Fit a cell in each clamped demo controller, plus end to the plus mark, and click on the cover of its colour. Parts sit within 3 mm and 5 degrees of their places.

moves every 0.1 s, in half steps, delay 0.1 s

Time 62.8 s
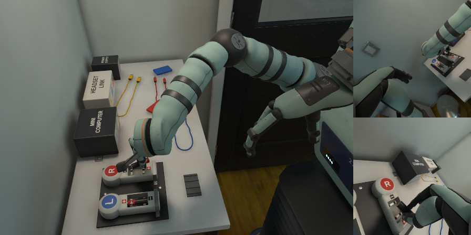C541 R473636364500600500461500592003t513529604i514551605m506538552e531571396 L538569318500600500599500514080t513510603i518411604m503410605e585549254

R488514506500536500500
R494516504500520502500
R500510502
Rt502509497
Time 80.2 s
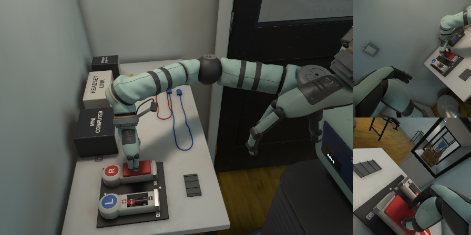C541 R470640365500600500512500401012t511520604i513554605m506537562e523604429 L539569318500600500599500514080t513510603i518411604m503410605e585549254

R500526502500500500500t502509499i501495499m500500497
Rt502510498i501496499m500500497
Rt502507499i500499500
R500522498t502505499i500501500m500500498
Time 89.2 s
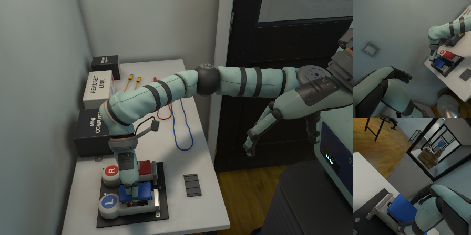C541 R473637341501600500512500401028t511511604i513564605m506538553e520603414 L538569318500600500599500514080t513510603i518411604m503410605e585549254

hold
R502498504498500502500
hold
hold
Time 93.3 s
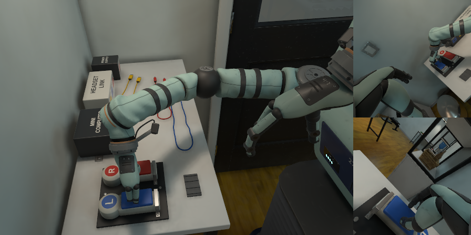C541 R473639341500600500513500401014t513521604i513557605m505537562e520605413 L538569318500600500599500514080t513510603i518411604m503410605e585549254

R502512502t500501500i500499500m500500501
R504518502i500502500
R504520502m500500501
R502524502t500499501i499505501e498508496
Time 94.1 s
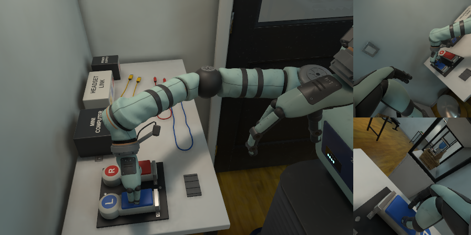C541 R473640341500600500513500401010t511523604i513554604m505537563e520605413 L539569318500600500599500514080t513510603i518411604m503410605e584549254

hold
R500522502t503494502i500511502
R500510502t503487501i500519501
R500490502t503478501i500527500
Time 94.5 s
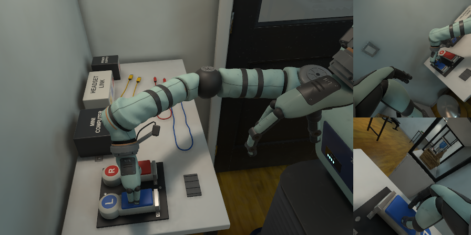C541 R473640341500600500513500401010t512523604i513555604m505537563e520605412 L539569318500600500599500514080t513510603i518411604m503410605e584549254

R508456508t503469499i500534498
R518418514t500479499i500521498
R535408531t499492499i500504500
R547416543t498501500i500495501
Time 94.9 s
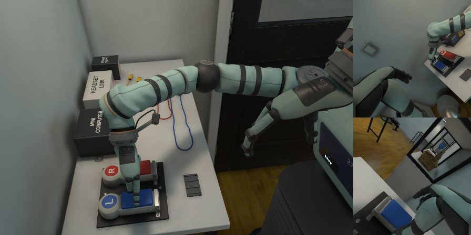C541 R475629343500600500513500401055t514494604i513588604m505537562e521600415 L538569318500600500599500514080t513510603i518411604m503410605e585549254

R545432545i500493501
R537448541t499502500
R527464531e511476530
R520476518e508486518
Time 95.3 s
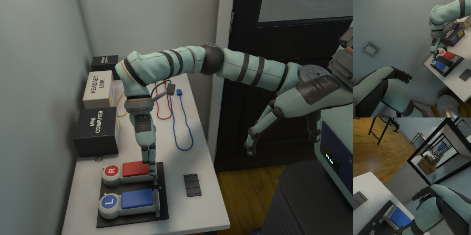C541 R483616352500600500513500401049t513497604i513581605m505537562e523593427 L538569318500600500599500514080t513510603i518411604m503410605e585549254

R512488508e502494504
Re500502498
hold
L502498500
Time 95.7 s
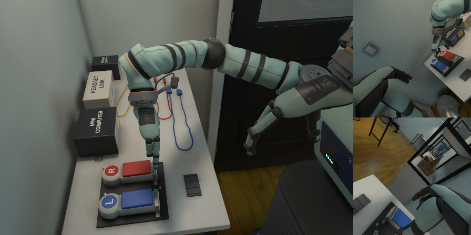C541 R485614354500600500513500401049t513497604i513580605m505537562e525591430 L538569318500600500599500514080t513510603i518411604m503410605e585549254

hold
hold
hold
R502498498
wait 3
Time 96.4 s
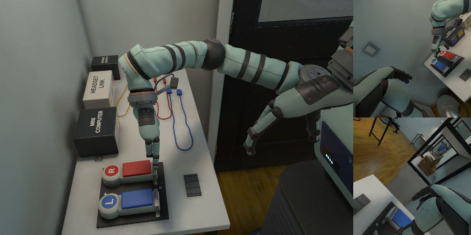C541 R485614354500600500513500401049t513497604i513580605m505537562e525591429 L538569318500600500599500514080t513510603i518411604m503410605e585549254

hold
hold
hold
hold
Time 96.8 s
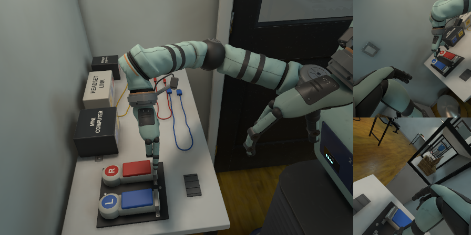C541 R485614354500600500513500401049t513497604i513580605m505537562e525591429 L538569318500600500599500514080t513510603i518411604m503410605e585549254

hold
hold
hold
hold
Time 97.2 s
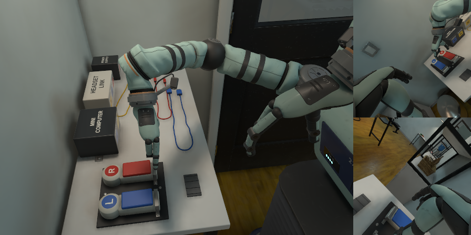C541 R485614354500600500513500401049t513497604i513580605m505537562e525591429 L538569318500600500599500514080t513510603i518411604m503410605e585549254

done
